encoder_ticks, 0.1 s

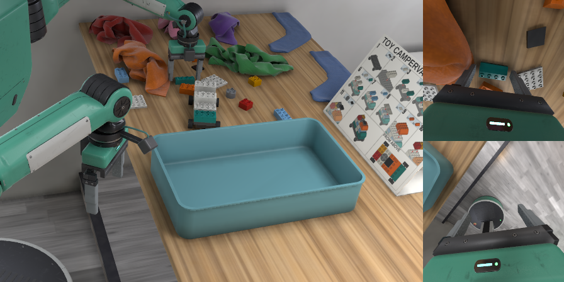R joints 104 48 -88 114 -76 98 -113, 505 -204 226, 0 0 -100, 0 -100 0, 110. L joints 98 97 -109 101 -93 79 -55, 409 641 22, 0 -1 -100, 86 51 0, 80. Torso joints 571. Base. Camera 891 -1080 1025, -17 80 -57, 96 27 10
3234,2597,1051,3348,1184,3161,765,110,3164,3150,809,3195,995,2950,1422,80,571,0,0,2048

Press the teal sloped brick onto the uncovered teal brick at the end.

3234,2596,1051,3348,1184,3161,765,110,3155,3148,803,3192,994,2934,1423,80,571,0,0,2048
